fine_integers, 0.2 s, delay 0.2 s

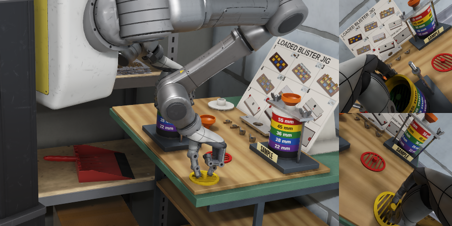R 393 -179 33, 0 0 -100, 92 -38 0, 9, tips 16 32 134, 16 68 136, 7 47 80, -11 44 71. L 515 56 136, 1 -1 -100, -92 38 -2, 89, tips 10 0 134, 26 -105 137, 7 -105 136, -11 -102 132. Base. Camera -668 -1013 685, 69 63 -34, 69 -72 6
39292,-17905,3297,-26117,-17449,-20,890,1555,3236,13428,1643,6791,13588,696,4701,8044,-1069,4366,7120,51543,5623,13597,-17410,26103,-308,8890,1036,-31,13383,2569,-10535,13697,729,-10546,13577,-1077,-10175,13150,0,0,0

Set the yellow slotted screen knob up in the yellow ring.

39300,-17901,3316,-26112,-17443,-27,0,1604,3742,13431,1711,6081,13604,689,4708,8062,-1069,4396,7126,51535,5654,13497,-17433,26112,-254,9057,1044,17,13391,2440,-10529,13701,725,-10743,13573,-1099,-10445,13156,-10,-7,0
